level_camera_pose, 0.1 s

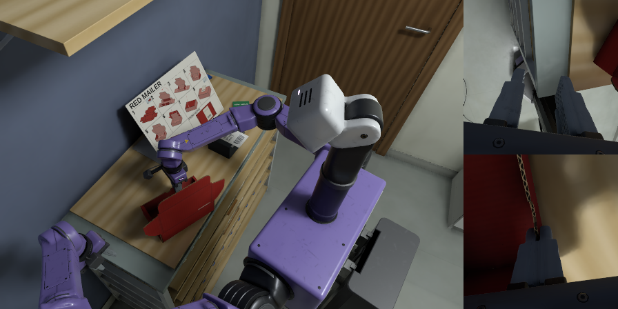R -182 998 665, 0 100 0, -61 -1 79, 2. L -342 905 356, 17 97 19, 63 -26 73, 36. Base. Camera 1927, 2 77 64, 100 -2 0
R455749416500600500439499579002 L414726339517597519563474573036 B500500500

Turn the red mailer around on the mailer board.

R463750421500600501469499595000
